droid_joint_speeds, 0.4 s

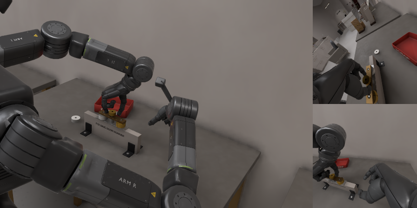R joints 52 40 -45 100 -107 58 -135, 522 -82 190, -14 66 -74, 98 21 0, 20, tips 15 23 124, 15 71 126, 6 44 74, -10 40 66, -21 39 60. L joints 96 5 -112 57 -78 111 -8, 507 120 131, 0 0 -100, 56 -83 0, 19, tips 15 -23 124, 15 -70 126, 7 -43 74, -10 -40 64, -22 -40 58. Torso joints 339. Base. Camera -230 -751 787, 66 59 -47, 70 -70 10

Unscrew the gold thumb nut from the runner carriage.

[0.01, 0.00, 0.00, 0.00, 0.00, 0.01, 0.01, 0.79, 0.000, 0.000, 0.000, 0.000, 0.000, 0.000, 0.000, 0.000, 0.000, 0.000, 0.000, 0.000, 0.000, 0.000, 0.000, 0.30, 0.26, -0.22, 1.05, -0.67, -0.56, -1.02, 0.80, 0.000, 0.000, 0.000, 0.000, 0.000, 0.000, 0.000, 0.000, 0.000, 0.000, 0.000, 0.003, 0.002, 0.002, 0.004, -0.003, 0.000, 0.000, 0.000]
